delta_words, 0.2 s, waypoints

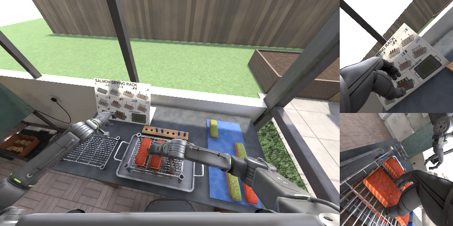R -66 597 237, 0 96 27, -98 -5 17, 54, tips 13 5 105, 20 72 106, 6 71 105, -8 35 48, -18 34 44. L -330 524 398, 1 92 39, -14 39 -91, 27, tips 13 -19 105, 20 -59 105, 6 -59 105, -8 -34 56, -18 -33 50. Base. Head 0 49. Camera 702, 0 75 66, 100 0 0

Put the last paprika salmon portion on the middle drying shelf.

R right 0 ccw 1 open 1t500500500i500501500m500501500r500499505l501499504 L right 0 tipaway 0 open 1t499501500m500499500r500500499l500500500 B500499500
